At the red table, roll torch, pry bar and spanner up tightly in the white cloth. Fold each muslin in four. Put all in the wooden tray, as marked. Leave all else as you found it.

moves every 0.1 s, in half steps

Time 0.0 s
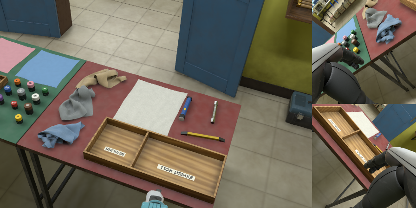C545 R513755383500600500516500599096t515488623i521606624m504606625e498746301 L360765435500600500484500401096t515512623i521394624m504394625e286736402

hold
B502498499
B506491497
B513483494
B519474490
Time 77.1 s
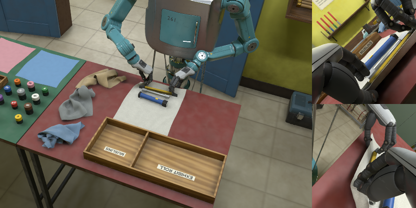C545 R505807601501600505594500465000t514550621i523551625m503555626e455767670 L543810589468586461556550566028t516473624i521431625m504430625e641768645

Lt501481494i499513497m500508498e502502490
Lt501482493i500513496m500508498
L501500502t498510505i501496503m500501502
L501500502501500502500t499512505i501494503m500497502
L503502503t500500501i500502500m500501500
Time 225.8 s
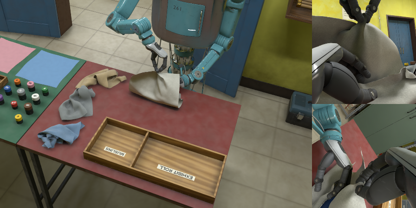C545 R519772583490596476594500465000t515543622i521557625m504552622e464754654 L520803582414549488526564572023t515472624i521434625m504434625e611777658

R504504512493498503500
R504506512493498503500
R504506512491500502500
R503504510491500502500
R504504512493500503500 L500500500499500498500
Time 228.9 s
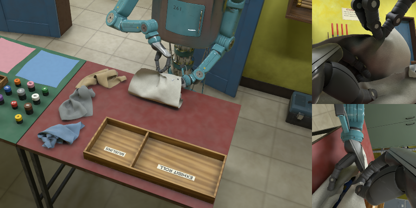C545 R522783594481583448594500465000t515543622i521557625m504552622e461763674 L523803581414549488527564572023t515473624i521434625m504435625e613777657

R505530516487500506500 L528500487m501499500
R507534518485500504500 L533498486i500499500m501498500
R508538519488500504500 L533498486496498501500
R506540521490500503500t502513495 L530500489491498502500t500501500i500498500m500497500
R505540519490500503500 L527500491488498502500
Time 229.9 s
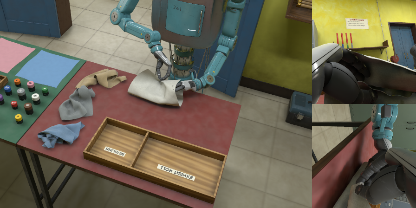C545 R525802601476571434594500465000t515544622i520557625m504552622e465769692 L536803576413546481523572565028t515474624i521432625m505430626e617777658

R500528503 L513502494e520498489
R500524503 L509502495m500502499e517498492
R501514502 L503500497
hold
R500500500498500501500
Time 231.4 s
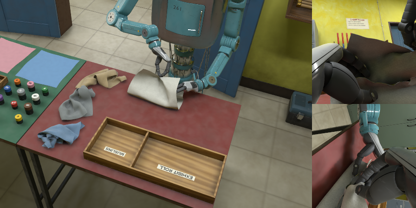C545 R523790596481583447594500466000t515544622i520557625m504552622e461765680 L538803575413546481523572565027t515474624i521432625m504432625e620777656

R486444460527500489500e497474426
R483450457530500489500
R484456454531500488500
R481464448532500489500
R480468447534500488500
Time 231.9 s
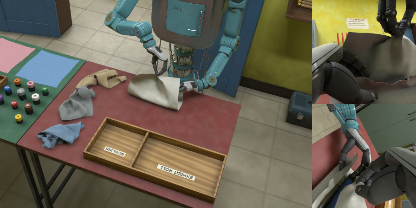C545 R519779584490596472594500466000t515544622i520557625m504552622e461757660 L538803575413546481523572566027t515474624i521432625m504432625e620777656

R479474445533500486500
R482478445530500489500
R484484451524500491500
R486490460518500493500
R490496478510500497500
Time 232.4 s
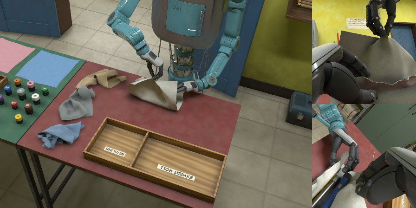C545 R515774573498600495594500466000t515544622i520557625m504552622e466747644 L538803575413546481523572566027t515474624i521432625m504432625e620777656

R497498493
hold
hold
hold
hold
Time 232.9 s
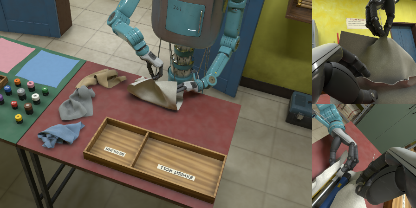C545 R515774573498600495594500466000t515544622i520557625m504552622e467746643 L538803575413546481524572566027t515474624i521432625m504432625e620777656

hold
hold
hold
hold
hold
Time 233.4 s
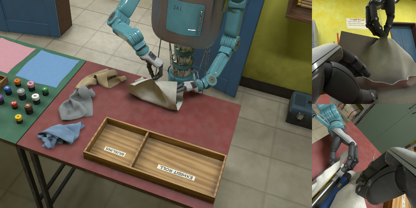C545 R515774573498600495594500466000t515544622i520557625m504552622e467746643 L538803575413546481524572566027t515474624i521432625m504432625e620777656

R497500490497500500500 L493500508500500497500t500501500m500499500
R494500479493500501500 L484502515502498496500t500502500i500498500
R490498472488502504500 L478504523505498496500
R488500469485502507500 L472504525506498495500m500499500
R486502467485500507500 L470504524506498495500
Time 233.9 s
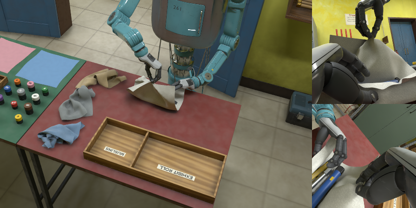C545 R512774566495599487594500465000t514544622i520557625m504552622e467745642 L533804580415550481525569568030t515476624i521430625m504431625e619777659

R488502466485500504500 L469504522505498496500
R490502469485500504500 L467504519503498495500
R490504472487500506500 L469502515503498495500t500499500i500499500
R490506475487500506500 L470500511503498497500i500501500
R491506479488500504500 L472502510503498497500
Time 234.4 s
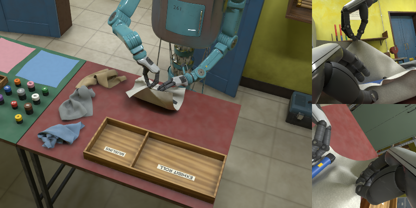C545 R509775558491596475594500465000t514544622i520557625m504552622e468744641 L525805584418553481526565571030t515475624i521430625m504431625e617777661

R493506482490500503500 L475502507
R495504484493500503500 L481500505502500499500
L488500504
R497500497
hold
hold
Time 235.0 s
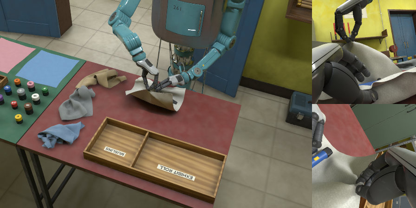C545 R508776555489595471594500466000t514544622i520557625m504552622e469744641 L521805585418554481527564572029t515475624i521431625m504431625e614777660

hold
hold
hold
hold
hold
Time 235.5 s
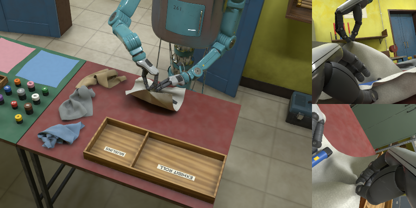C545 R508776555489595471594500465000t514544622i520557625m504552622e469744641 L522805585418554481527564572029t515475624i521431625m504431625e614777660

hold
hold
L501500502497500500500t500498500
L502500506497498500500t501494499i500503500m500501500
L500502510494496499500t500499500i500500501m500500501
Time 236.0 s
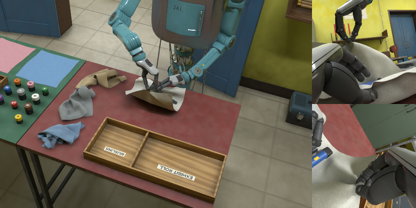C545 R508776555489595471594500465000t514544622i520557625m504552622e469744641 L522805586418554480526566571025t515472624i521433625m504431625e614777662

L500500510492496499500t501495499i500503500m500502500
Lt500501500i500501500e501500504
L500500503t500498499i500503499e522502482
Lt500502501i501500500m500501500e528502475
Li500499500m500501500e524500476
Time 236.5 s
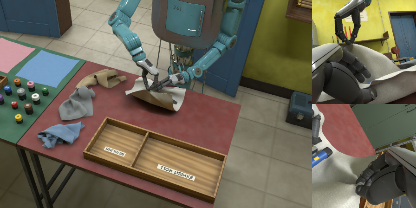C545 R508776555489595471594500465000t514544622i520557625m504552622e469744641 L522805587419554477525568569023t515472624i521434625m504433625e616777662

Li500499500e521500478
Lt500501500e519500479
Le518500481
Le515498483
Le512498483
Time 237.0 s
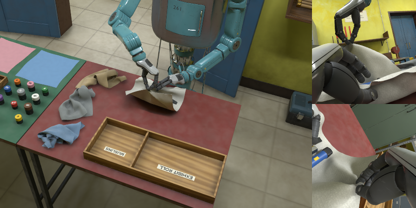C545 R508776555489595471594500465000t514544622i520557625m504552622e469744641 L522805587419554477525568569024t515473624i521434625m504433625e620777657

Le513498482
hold
Le512498483
Le515496477
hold
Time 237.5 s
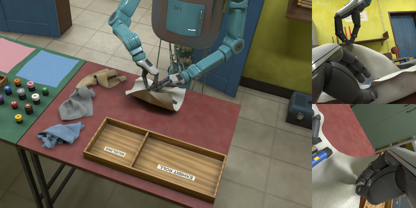C545 R508776555489595471594500465000t514544622i520557625m504552622e469744641 L522805587419554477525568569024t515473624i521434625m504433625e624777652

Lt500499500e512496480
L501500502496500501500t500497500
L502500506493498501500t500499500i500499500
L502502509494498499500
L501500507497498500500t500494499i500503500m500502500
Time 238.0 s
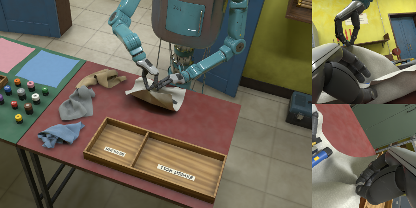C545 R508776555489595471594500465000t514544622i520557625m504552622e469744641 L522806588419553474525570567023t515472624i521433625m504433625e625776651

Lt501488497i499508498m500504499
Lt500501500i500499500m500500501
Lt500503500i500498500m500499500
Lt500501500i500500501m500501500
Lt500500501i500501501m500504500
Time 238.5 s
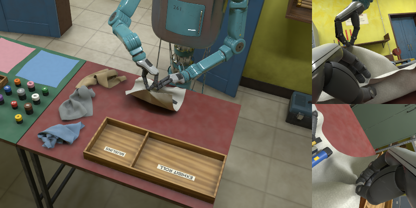C545 R508776555489595471594500465000t514544622i520557625m504552622e469744641 L522805588419553474524570567017t516468623i521436625m504435625e625776651

Li500503500
Lt500499500m500501500
Lt500501500i500501500m500501500
Lt499500500m500501500
Lm500501500
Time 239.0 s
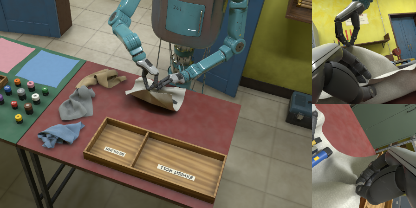C545 R508776555489595471594500465000t514544622i520557625m504552622e469744641 L522805588419553474524570567015t515468624i521437625m504439625e625776651

Lt500495499i500503499m500502499
Lt500498500i500503500m500501500
Lt501496499i500503499m500502499
Lt500502501i500499501m500499501
Lt500499500i500501500m499500500
L501502502t500495498i500503499m500502499
